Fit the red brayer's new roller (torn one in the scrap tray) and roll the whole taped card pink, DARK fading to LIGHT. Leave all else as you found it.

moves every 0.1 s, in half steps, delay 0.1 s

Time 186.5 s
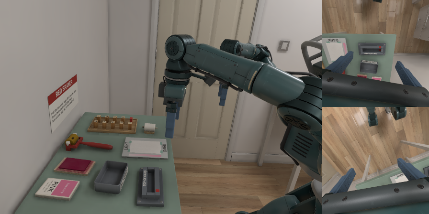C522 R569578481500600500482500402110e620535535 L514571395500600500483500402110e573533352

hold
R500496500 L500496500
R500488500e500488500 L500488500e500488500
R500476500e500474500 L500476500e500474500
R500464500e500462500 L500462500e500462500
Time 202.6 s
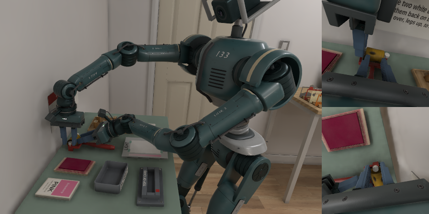C522 R420620444500600499400500504026e466539496 L426620452408539504504500600029e525584396

hold
hold
hold
hold
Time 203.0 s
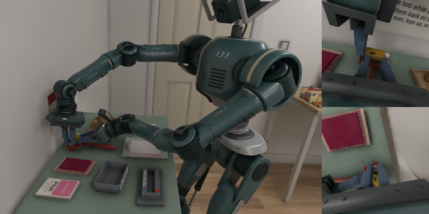C522 R420620444500600499400500504013e466539496 L426620452408539504504500600029e525584396

hold
R497498500
R497494500
R497486500
R497480500 L504528493
R497476500
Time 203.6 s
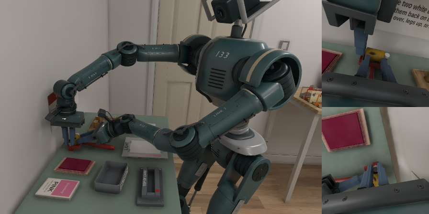C522 R420619444500600499400500504013e466539497 L426620452408539504504500600029e525584396

R500492500
R498500499
hold
hold
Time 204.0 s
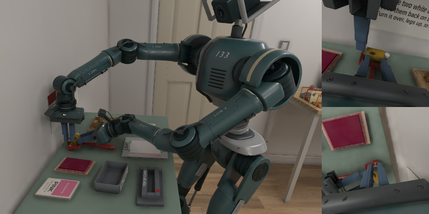C522 R420616444500600499400500505013e466537497 L426620452408539504504500600029e525584396

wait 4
R502506491
R507512482
R508524478
R507536482
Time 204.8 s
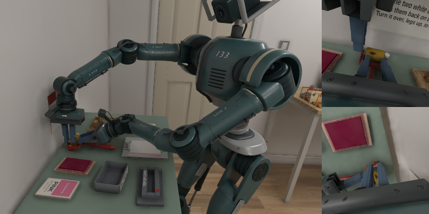C522 R421616442500600499400500504013e466538496 L426620452408539504504500600029e525584396

R505546488
R500548497
R498536499
R497522500
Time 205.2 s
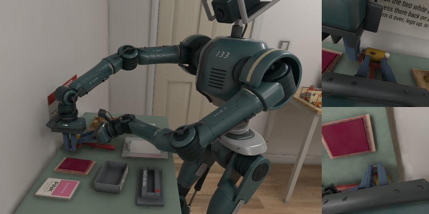C522 R422625439500600500400500504013e468544492 L426620452408539504504500600029e525584396

hold
R497504500501500498514
hold
R498504499
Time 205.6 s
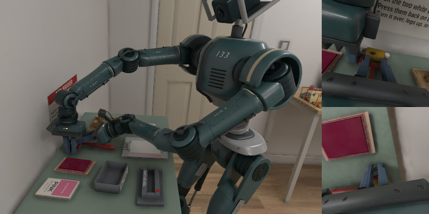C522 R422627439500600500400500504017e468545491 L426620452408539504504500600029e525584396

hold
R498500499
R498484499
R497462500
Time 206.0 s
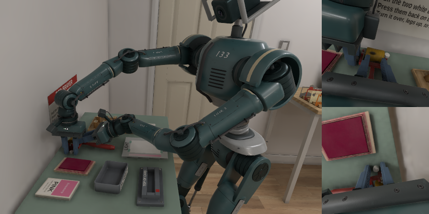C522 R422627439501600500400501504027e469546491 L426620452408539504504500600029e525584396

R496442505
R495432515500500500500
R495450543
R491478572
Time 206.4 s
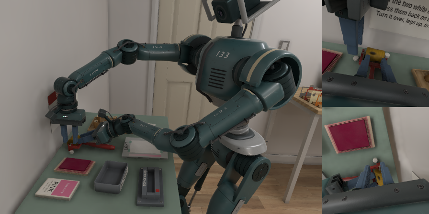C522 R422613443500600500400500504027e466535499 L426620452408539504504500600029e525584396

R490498589e489468580
R490506589
R494524566
R496540539501498498500
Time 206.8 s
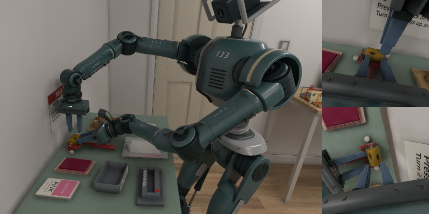C522 R421613459500600500400500505027e464530511 L426620452408539504504500600029e525584396

R497538516e498528512
R498526506e498526506
R497514500e499516502
hold
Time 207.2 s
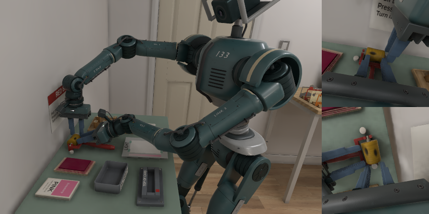C522 R421620463500600500400500503027e463535515 L426620452408539504504500600029e525584396

R498502499
hold
R497502500500500500474
hold
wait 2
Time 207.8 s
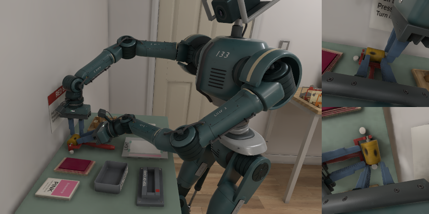C522 R420620463500600500400500504027e463535515 L426620452408539504504500600029e525583396

hold
hold
hold
hold
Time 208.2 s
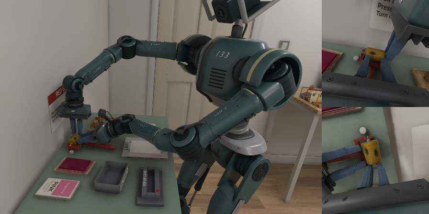C522 R421620463500600500400500503013e463535515 L426620452408539504504500600029e525583396

hold
R497498500
R497492500
R496484499
R496478499
R496474499
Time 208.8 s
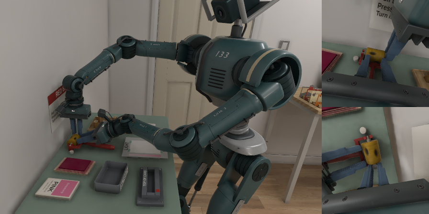C522 R421620463501600501400501503013e463535516 L426620452408539504504500600029e525583396

hold
R499502502
R498504499
hold
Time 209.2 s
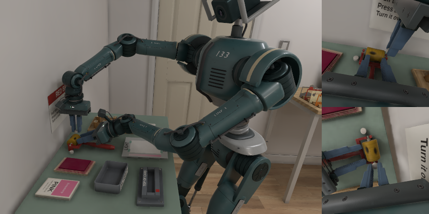C522 R420616463500600500400500504013e463533516 L426620452408539504504500600029e525583396

hold
hold
R498506512 L502512494
R500510521 L502498494
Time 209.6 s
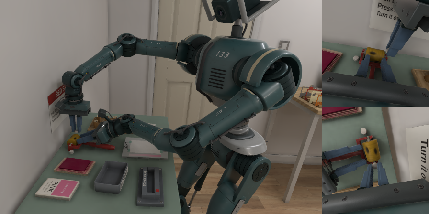C522 R420616463500600500400500504013e463533516 L426620452408540504504500600029e525583396

R501520527 L501488496
R502530525 L500478500
R503542515 L500476500
R500548506 L503480500500500500513
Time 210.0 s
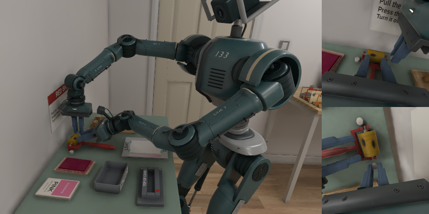C522 R421621468500600500400500503013e463534520 L427617451409542503504500600029e525582394

R500538500 L517484499500500497500
R500520500 L537486497500500494500
R500506500 L565484492499500492500
R498504499500500500514 L585484483500502487500
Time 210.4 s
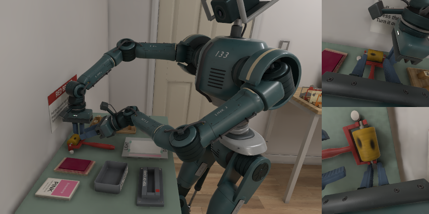C522 R421627468500600500400500504013e463538519 L432613451411545503504500600042e525581391

L582486457499500489500
L568486432
L560486414500500497500
L555488408
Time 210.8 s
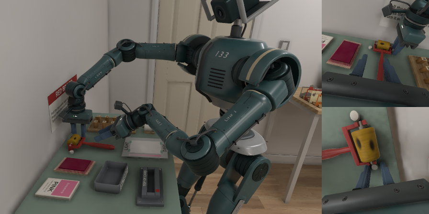C522 R420628468501600500400501504027e463539519 L449609441413550503504500600042e532581377

L552488405
R500496500 L554488406
R500480500 L554488406
R500460500 L554488406
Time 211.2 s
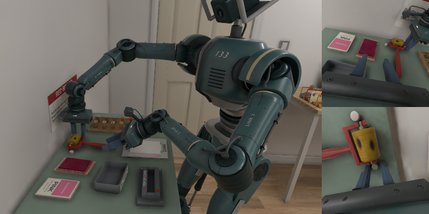C522 R420627468501600500400501504027e463539519 L461606421414550504504500600042e546576358

R500440494 L554488406
R499434486500500500522 L555486408
R500454460 L555486408
R498482438 L554488406
